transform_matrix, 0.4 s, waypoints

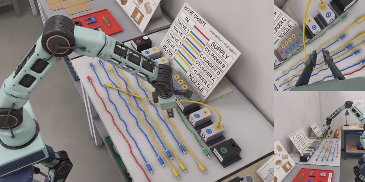R 604 -150 121, 27 11 -96, -34 -92 -20, 24. Base. Camera 149 -757 1121, 29 58 -76, 90 -44 0
matrix: 0.901 -0.338 0.270 0.604 -0.378 -0.919 0.109 -0.150 0.212 -0.201 -0.956 0.121; gripper: 0.024
base: 0.000 0.000 0.000

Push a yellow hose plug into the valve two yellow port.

matrix: 0.808 -0.588 -0.037 0.571 -0.557 -0.783 0.276 -0.040 -0.191 -0.203 -0.960 0.112
